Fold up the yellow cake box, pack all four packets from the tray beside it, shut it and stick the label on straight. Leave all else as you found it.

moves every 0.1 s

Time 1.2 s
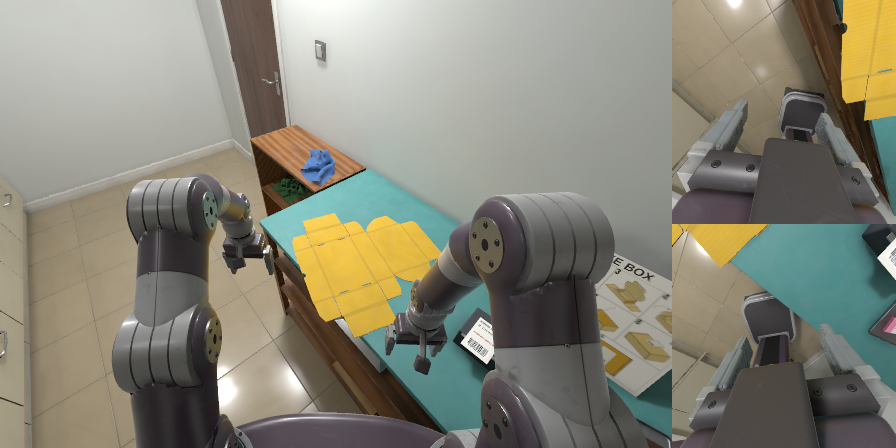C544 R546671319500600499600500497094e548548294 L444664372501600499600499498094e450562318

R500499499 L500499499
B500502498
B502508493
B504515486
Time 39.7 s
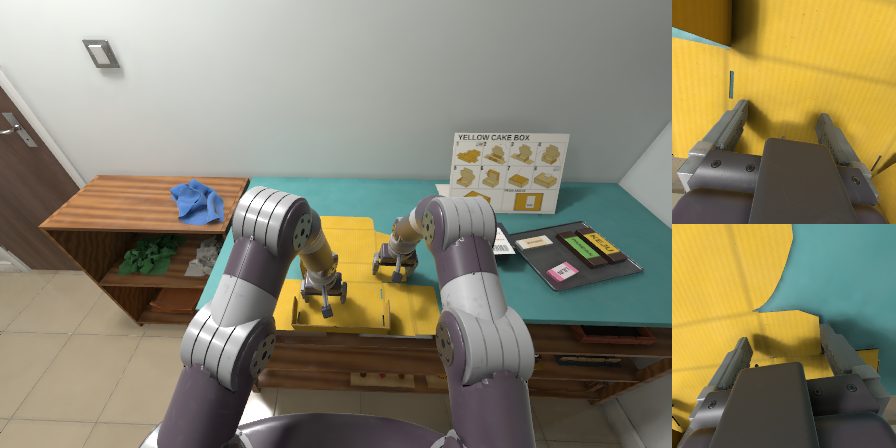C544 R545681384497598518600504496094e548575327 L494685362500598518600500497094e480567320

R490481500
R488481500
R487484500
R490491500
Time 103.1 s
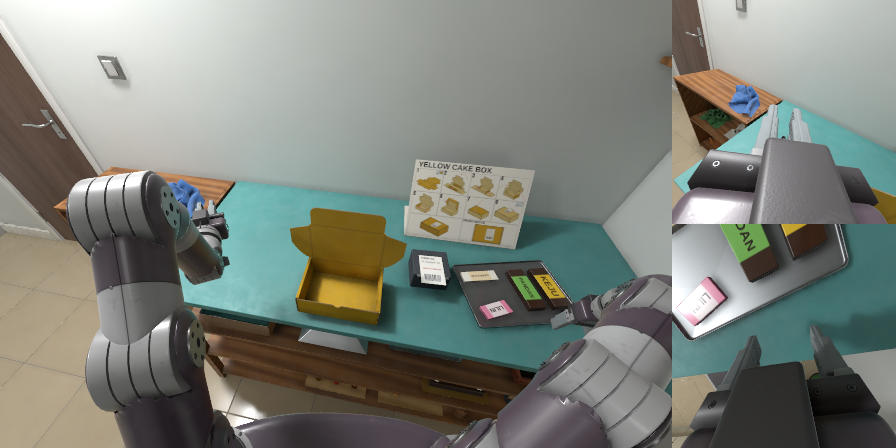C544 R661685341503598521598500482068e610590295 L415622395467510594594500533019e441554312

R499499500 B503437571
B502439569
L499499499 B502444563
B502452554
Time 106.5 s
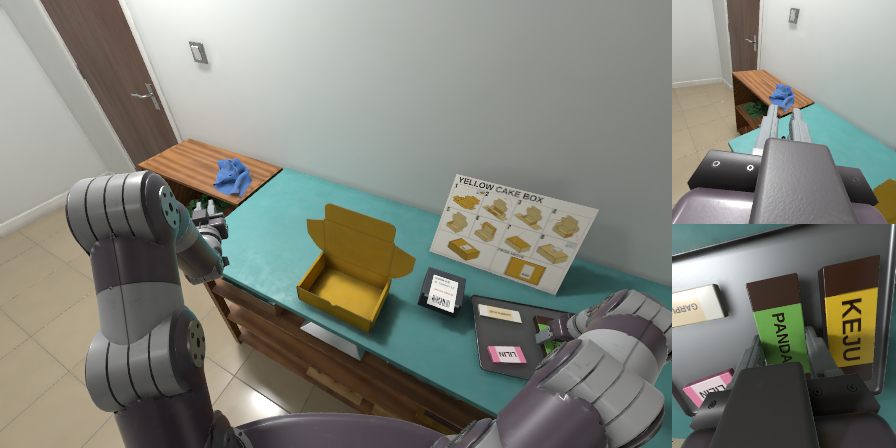C544 R655702339504598520597500477054e611597298 L415622395467510594594500533019e441554309

R451461504500502500500
R438472505500503501500
R433478505500503501500
R433480505500503501500
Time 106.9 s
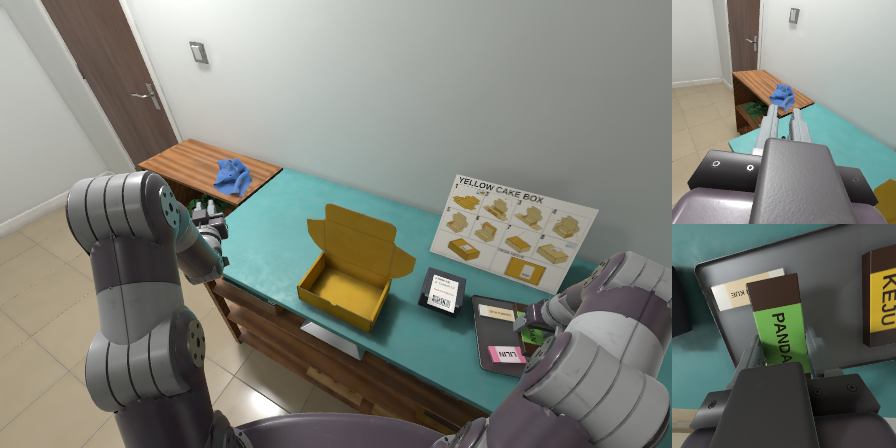C544 R632689341507598520596499473054e597577300 L415622395467510594594500533019e442554310

R433481504
R432482505500502502500
R432484506500502502500
R432486508500502501500
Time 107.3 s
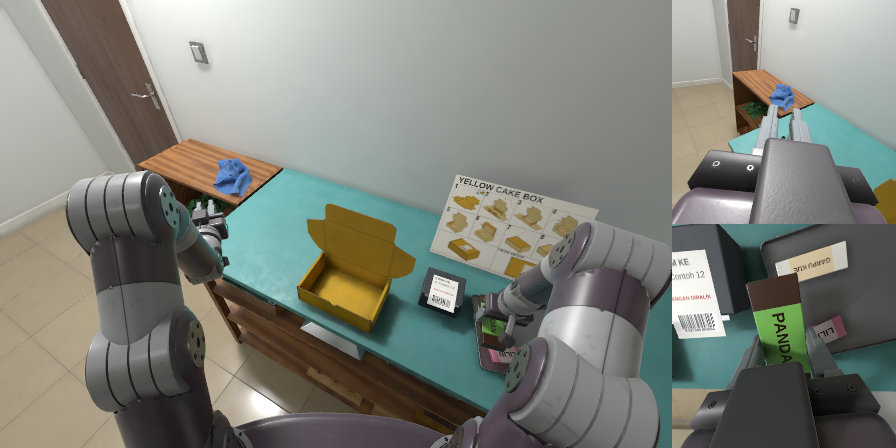C544 R604682343507598520595499470054e580565302 L415622395467510594594500533019e442554310

R431487510500502501500
R431489511500503502500
R431492514
R431494515500502501500
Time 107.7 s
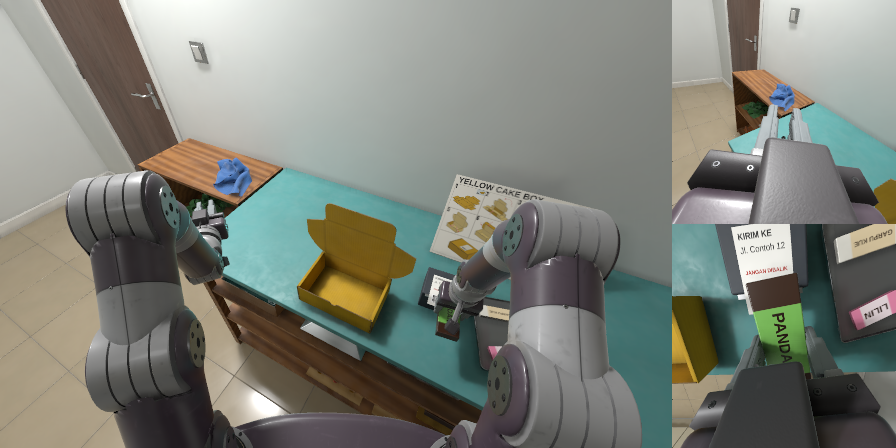C544 R576678348508598519594499466054e563560304 L415622395467510594594500533019e442554310

R432496518500502501500
R432499520500502502500
R433502522501502502500
R435503524501502501500
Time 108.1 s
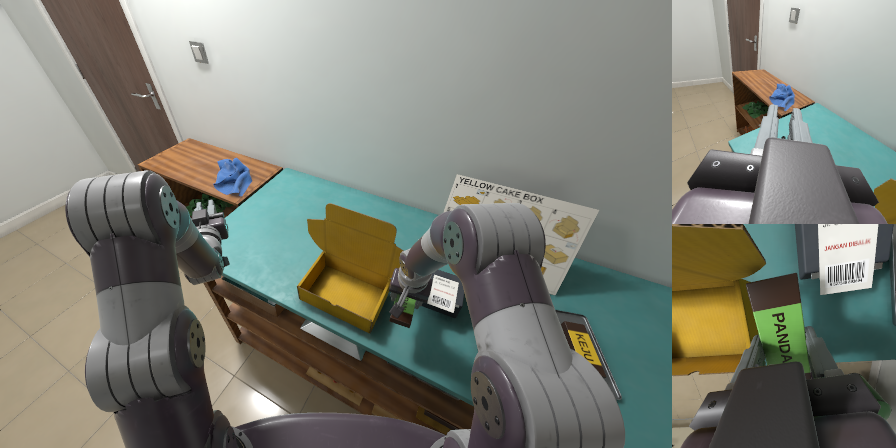C544 R548677357508598519593499463054e546563307 L415622395467510594594500533019e443554310

R436503527500502501500 L500499499
R437504529500502501500
R439504531501503502500
R441503533501504502500
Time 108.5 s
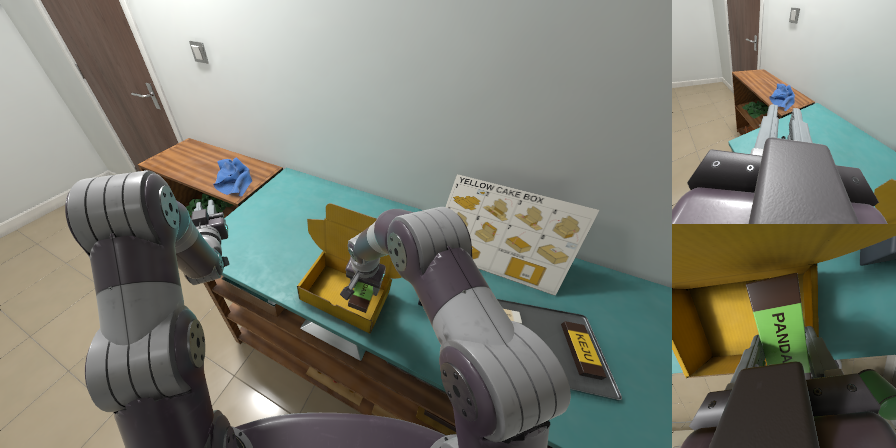C544 R521679369509598518591499459054e532572313 L415622394467510594594500533019e443554309

R442502536501504501500
R447501536501504501500
R467500522501503501500
R488499507
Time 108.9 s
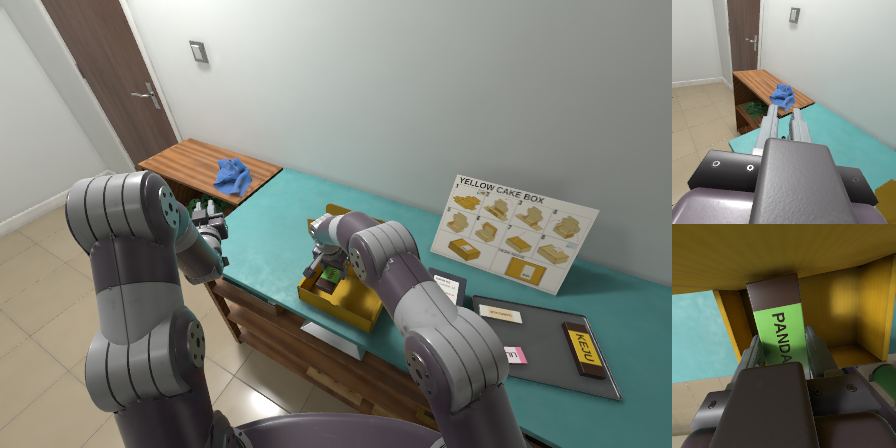C544 R501680382510598517589499454054e521585320 L415623394467510594594500533019e443554309

hold
hold
R501499499
hold
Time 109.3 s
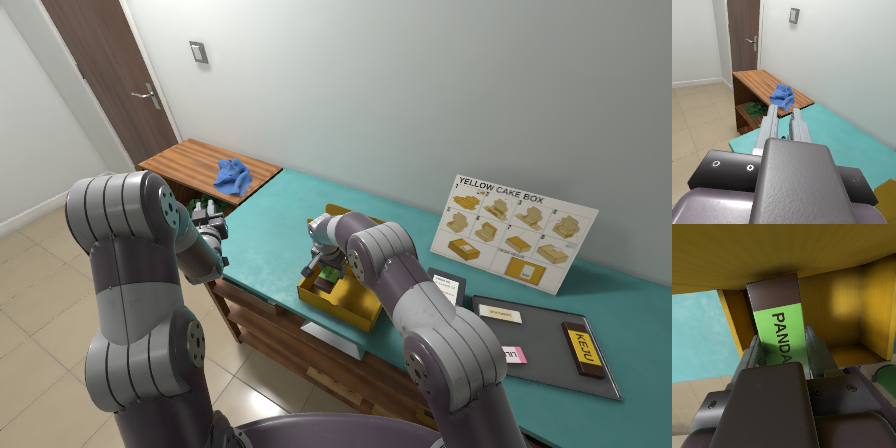C544 R500680383509598518589500454054e520585320 L415622394467510594594500533019e443554310

R501500500
R502500500
hold
hold
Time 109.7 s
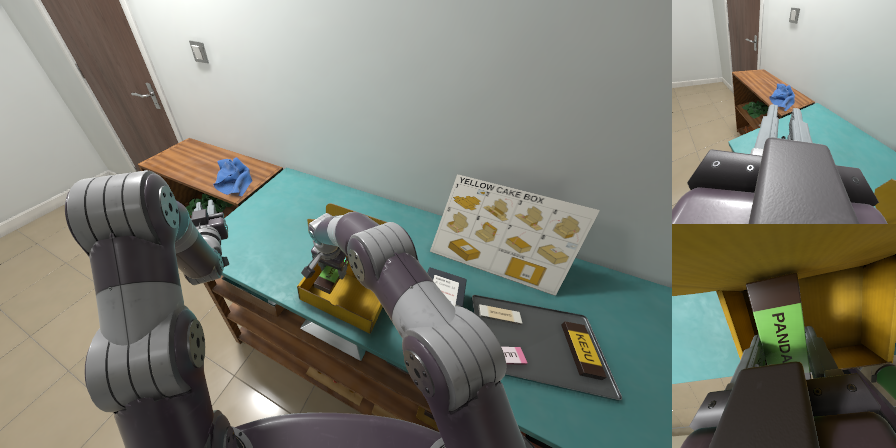C544 R501681383510598518589500454054e520585320 L415622394467510594594500533019e443554309

hold
R502515504
R504532508500501500500
R504542506
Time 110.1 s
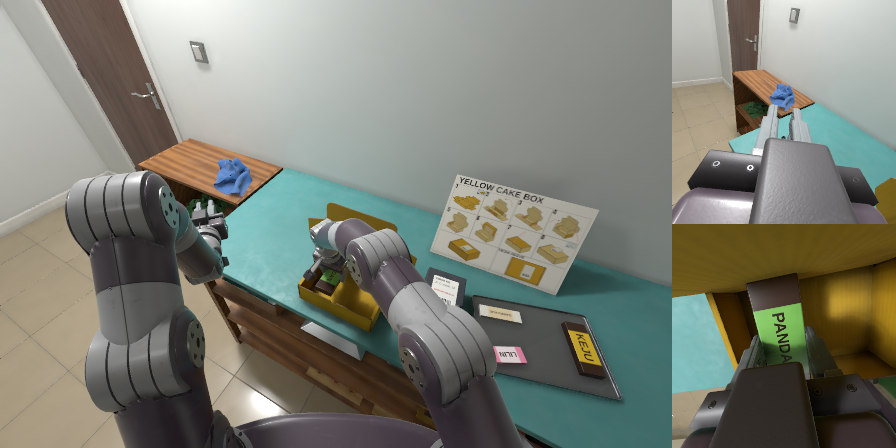C544 R502689385510598517588499453054e520591323 L415622394467510594594500533019e443554310

R502541502
R501535499
R501526499
R501516500
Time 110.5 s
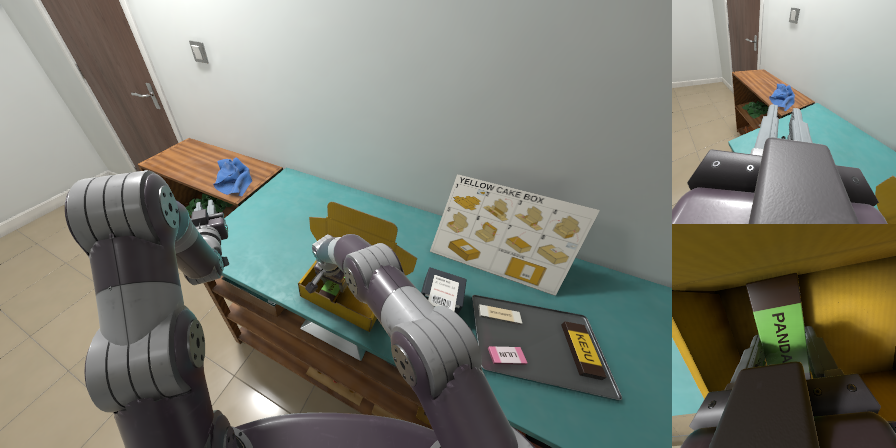C544 R502704385510598517588499453054e519603325 L415622394467510594594500533019e443554309

R502508502501500500510
hold
hold
hold
R501499499
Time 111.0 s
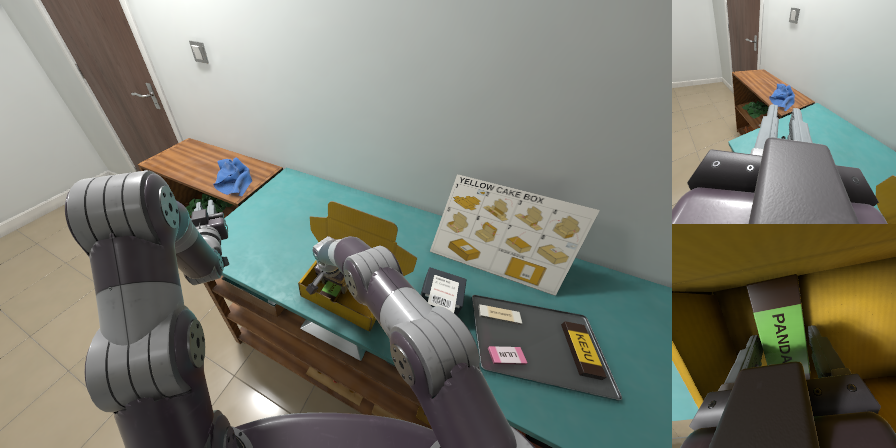C544 R502705386510598518588500453064e519605326 L415622394467510594594500533019e443554309

hold
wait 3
R501498498
hold
hold
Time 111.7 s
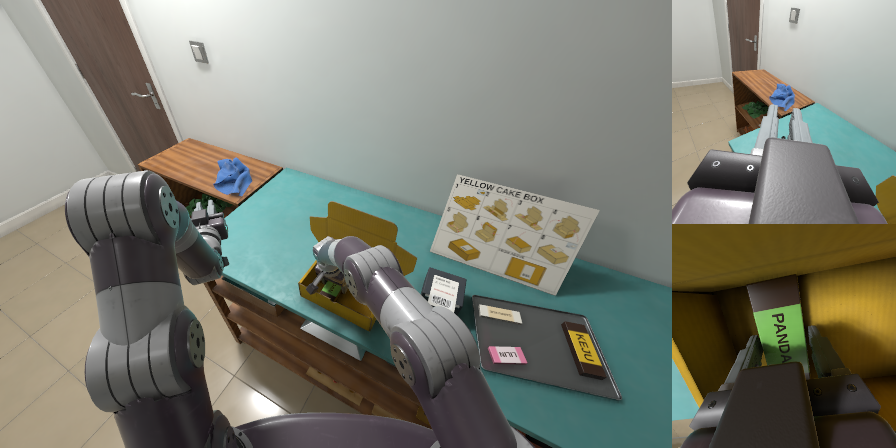C544 R502705386510598518588500453064e519605326 L415622394467510594594500533019e443554309

hold
R500471496
R501444493
R512440487500499500500
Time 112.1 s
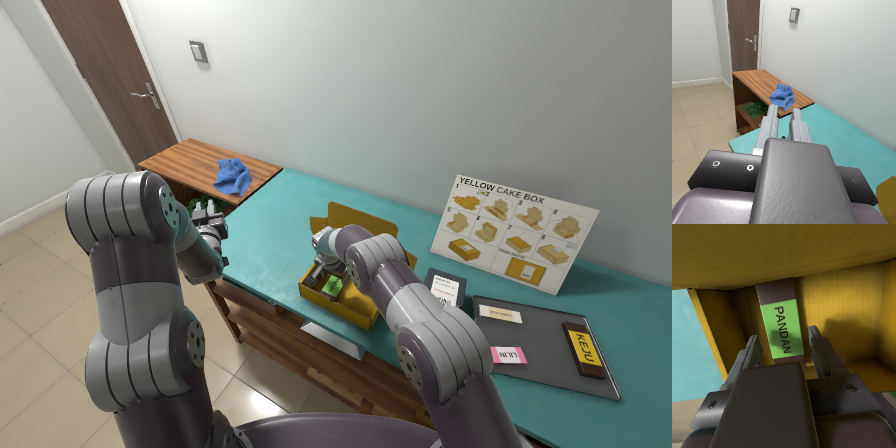C544 R503690384510598519588500453064e520595323 L415622394467510594594500533019e443554309

R528452482500498500500
R547472480501497499500
R560490479501496499500
R566499478501496499500
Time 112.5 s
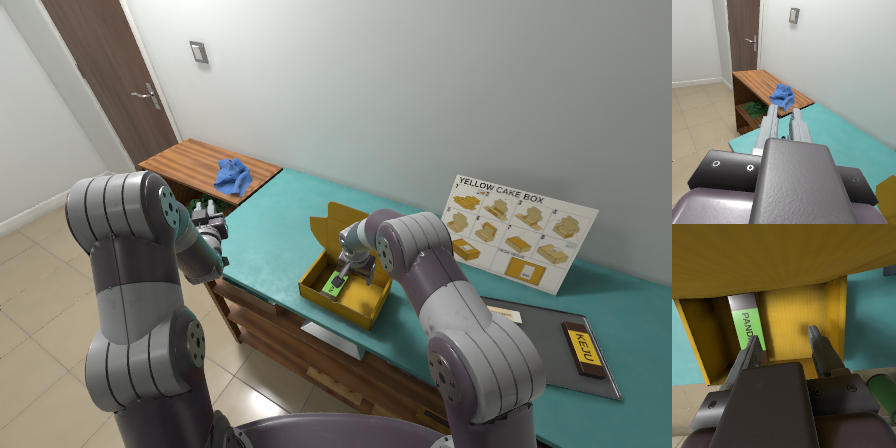C544 R523681377509597522591501458064e530577317 L415622395467510594594500533019e443554310

R568500477501496498500
R567499478501496498500
R567499478501497499500
R567500478501497499500
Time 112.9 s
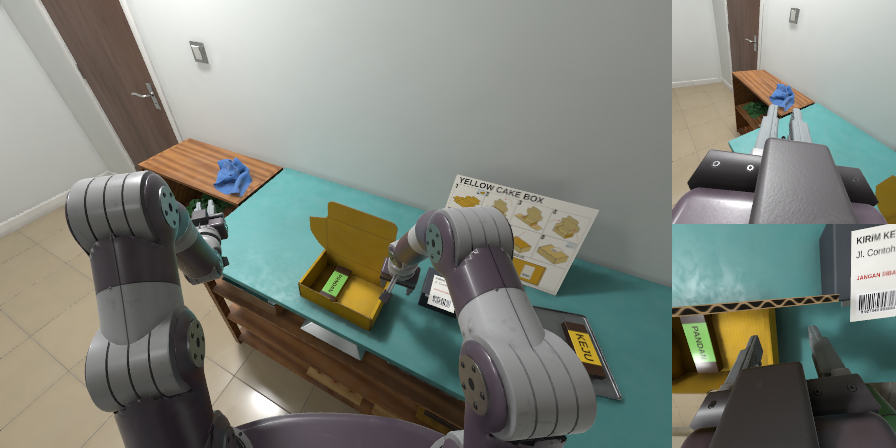C544 R551681368508597524593501463064e546569313 L415622395467510594594500533019e442554310

R568500479501497498500
R568500480501498498500
R568500480501498499500
R566500481501498499500
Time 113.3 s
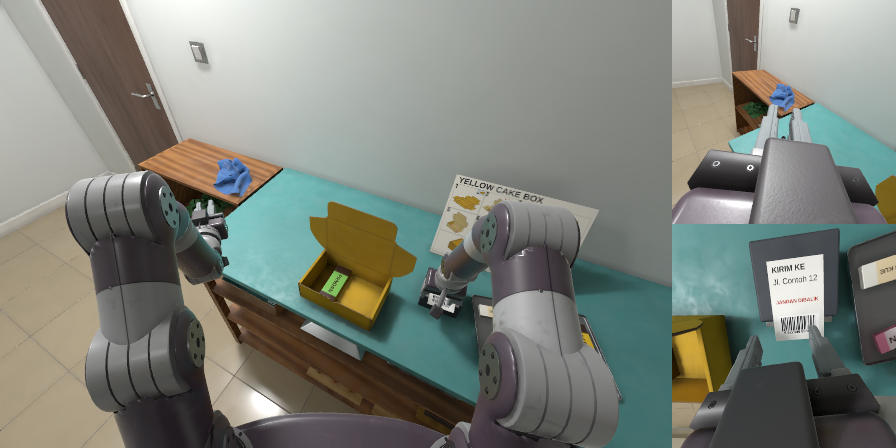C544 R578681360508596527594502467064e563565311 L415622395467510594594500533019e442554310

R565499481501498498503
R566499481
R568500480501499499500
R568502479501498499500
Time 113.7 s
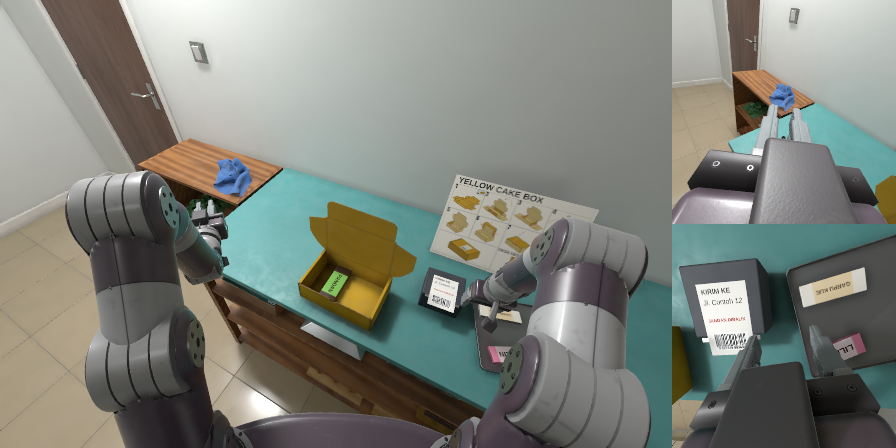C544 R606681353507596529595502470067e579568304 L415622395467510594594500533019e442554310

R567502480501498498500
R567502481501499498500
R567502482501499498500
R568503482501498498500
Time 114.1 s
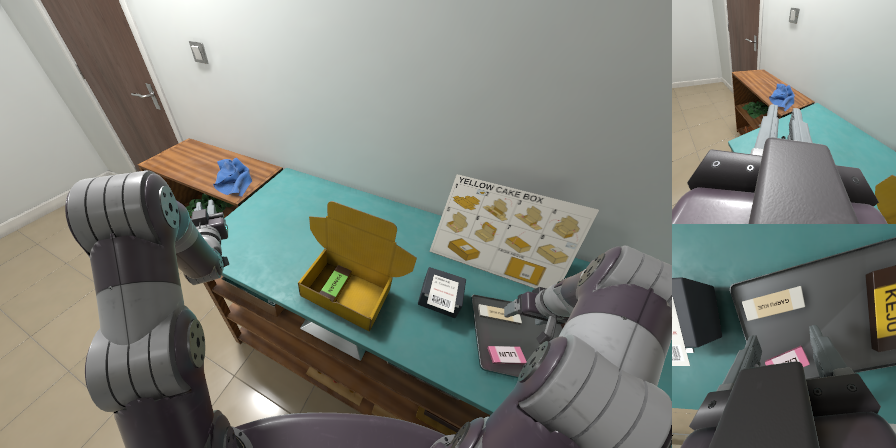C544 R634682346507595530596501473067e593574298 L415622395467510594594500533019e442554310

R568503482501498499500
R568503482501498499500
R568503482501498498500
R567503482501498498500
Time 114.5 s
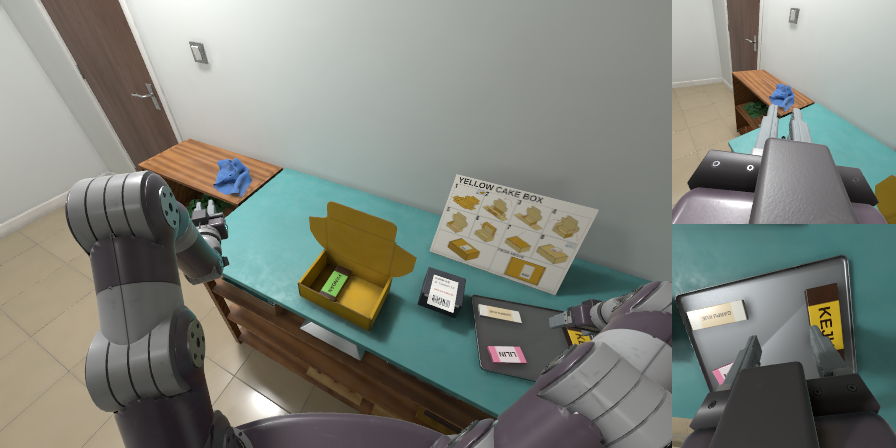C544 R662684340506594532597501476067e609586293 L415622395467510594594500533019e442554310

R565503482501498498500
R544502487501498498500
R518501494
hold
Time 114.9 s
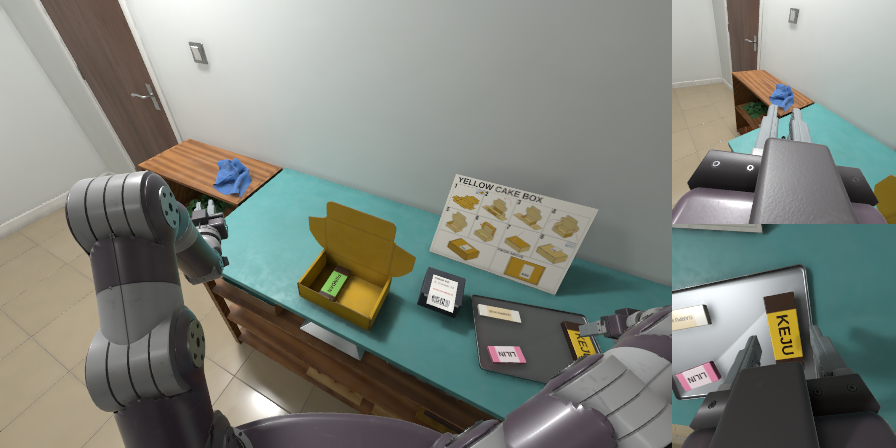C544 R677686336506594533598501479067e618599290 L414622395467510594594500533019e441554310

hold
R500498499
hold
R500505499
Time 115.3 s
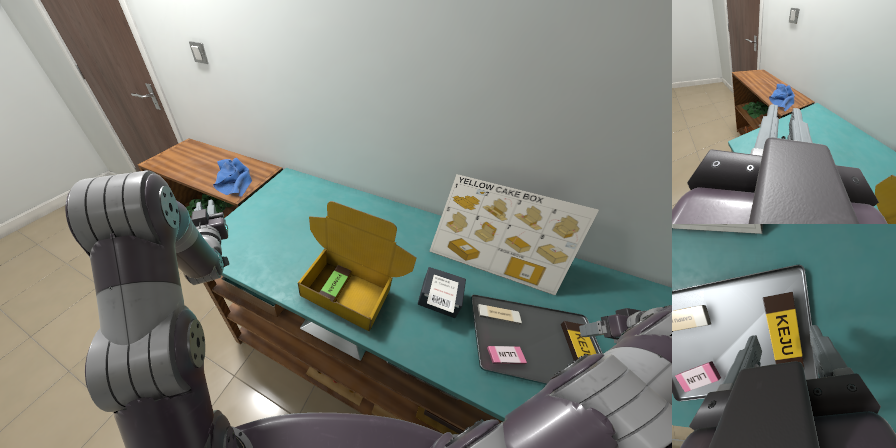C544 R678686336507594533598500478067e618599290 L415622395467510594594500533019e442554310

R498520500
R498532501501501500500
R498533500
R499526500
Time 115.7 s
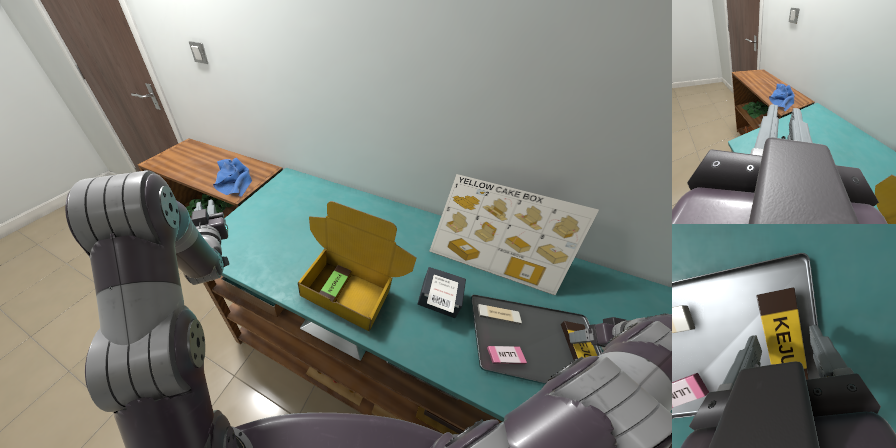C544 R677698336507594534597501478067e619607290 L415622395467510594594500533019e442554310

R498518499
R499511499
hold
R499500499
